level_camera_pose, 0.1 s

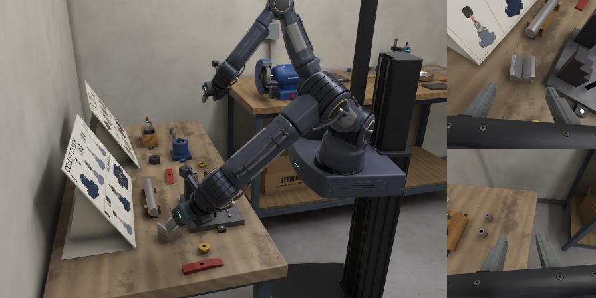R -62 496 1671, -35 68 65, 88 0 48, 42. L -110 602 899, -45 73 51, 75 0 66, 74. Base. Camera 1542, 0 40 92, 100 0 0
R485624668465568565588500548042 L473651475455573551575500566074 B500500500

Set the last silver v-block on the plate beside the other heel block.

L473656475454571554576500565074
